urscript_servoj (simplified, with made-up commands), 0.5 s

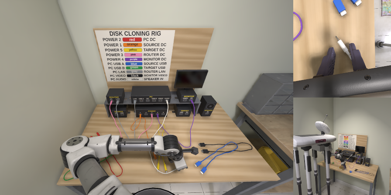R joints -66 78 108 145 -64 -67 -11, 530 -130 40, 13 -38 -92, -95 -33 0, 30. Torso joints 666. Base. Camera 255 14 671, 78 13 -61, 16 -99 0
servoj([-1.1530, 1.3530, 1.8906, 2.5290, -1.1139, -1.1637, -0.1883])
rq_move(185)
set_torso([0.666])
set_base([0.000, 0.000, 0.0000])

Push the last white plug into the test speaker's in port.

servoj([-1.1368, 1.3071, 1.9612, 2.5067, -1.0024, -1.1824, -0.2842])
set_base([0.000, 0.000, -0.0001])
